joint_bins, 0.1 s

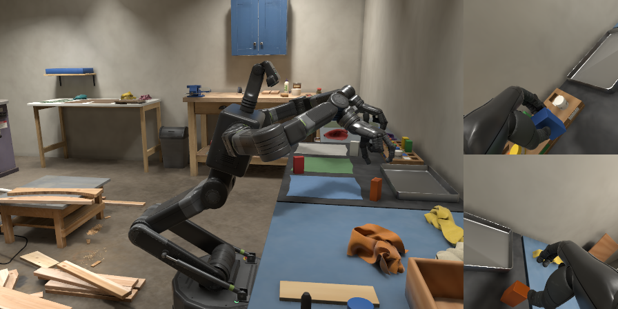R joints 129 65 -89 114 -125 92 -106, 579 -360 137, 22 -13 -97, 83 -49 26, 52, tips 15 13 124, 23 81 126, 6 80 125, -10 40 66, -21 39 60. L joints 120 48 -84 95 75 -56 30, 671 173 136, 26 -11 -96, -89 37 -28, 19, tips 15 -28 124, 24 -63 125, 6 -63 125, -10 -43 56, -22 -42 51. Torso joints 105. Base. Camera 320 -1647 459, -17 96 -24, 99 17 -2

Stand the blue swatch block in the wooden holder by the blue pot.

128 128 128 128 128 128 128 139 128 128 128 128 128 128 128 128 128 128 128 128 128 128 128 129 117 124 111 126 127 129 12 128 128 128 128 128 128 128 128 128 128 128 128 128 128 128 128 128 128 128
